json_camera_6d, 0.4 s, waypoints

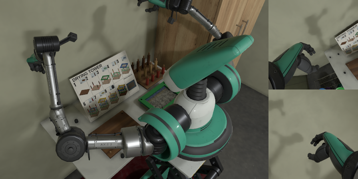R 48 -427 1159, -56 3 83, -72 -52 -46, 36, tips 15 21 124, 24 72 125, 6 72 125, -10 40 67, -22 39 59. L -333 -62 881, -2 70 71, 70 52 -49, 48, tips 15 -16 124, 24 -78 125, 7 -78 125, -10 -40 66, -22 -39 60. Base. Camera 1139, 2 -70 -71
{"right": {"position": [0.048, -0.427, 1.159], "rotation": [-0.412, 0.856, -0.311, -0.721, -0.515, -0.464], "gripper": 0.036, "thumb": [0.015, 0.021, 0.124], "index": [0.024, 0.072, 0.125], "middle": [0.006, 0.072, 0.125], "ring": [-0.010, 0.040, 0.067], "little": [-0.022, 0.039, 0.059]}, "left": {"position": [-0.333, -0.062, 0.881], "rotation": [0.712, -0.488, 0.505, 0.702, 0.516, -0.491], "gripper": 0.048, "thumb": [0.015, -0.016, 0.124], "index": [0.024, -0.078, 0.125], "middle": [0.007, -0.078, 0.125], "ring": [-0.010, -0.040, 0.066], "little": [-0.022, -0.039, 0.060]}, "base": [0.000, 0.000, 0.000]}

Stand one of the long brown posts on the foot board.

{"right": {"position": [0.090, -0.310, 1.271], "rotation": [-0.393, 0.719, -0.574, -0.897, -0.438, 0.065], "gripper": 0.035, "thumb": [0.015, 0.021, 0.124], "index": [0.024, 0.071, 0.125], "middle": [0.006, 0.071, 0.125], "ring": [-0.010, 0.040, 0.066], "little": [-0.021, 0.039, 0.060]}, "left": {"position": [-0.334, -0.062, 0.881], "rotation": [0.712, -0.490, 0.503, 0.702, 0.517, -0.490], "gripper": 0.047, "thumb": [0.015, -0.015, 0.124], "index": [0.024, -0.079, 0.125], "middle": [0.007, -0.078, 0.125], "ring": [-0.010, -0.040, 0.066], "little": [-0.021, -0.039, 0.059]}, "base": [0.000, 0.000, 0.000]}
